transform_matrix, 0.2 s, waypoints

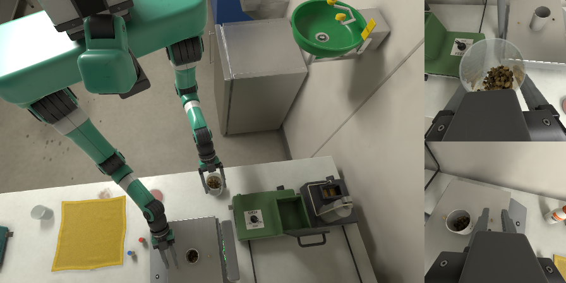R 481 -165 204, 73 -17 -66, -23 -97 0, 24. L 313 132 235, 67 -14 -73, -21 -98 0, 71. Base. Camera 550 -18 1273, -38 22 -90, 50 87 0
right matrix: 0.640 -0.235 0.732 0.481 -0.158 -0.972 -0.173 -0.165 0.752 -0.005 -0.659 0.204; gripper: 0.024
left matrix: 0.713 -0.211 0.668 0.313 -0.156 -0.977 -0.143 0.132 0.684 -0.002 -0.730 0.235; gripper: 0.071
base: 0.000 0.000 0.000

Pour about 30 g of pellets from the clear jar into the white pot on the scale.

right matrix: 0.634 -0.268 0.725 0.470 -0.180 -0.963 -0.199 -0.195 0.752 -0.005 -0.659 0.204
left matrix: 0.713 -0.210 0.669 0.313 -0.155 -0.978 -0.142 0.132 0.684 -0.003 -0.730 0.235; gripper: 0.066
base: 0.004 0.012 0.021
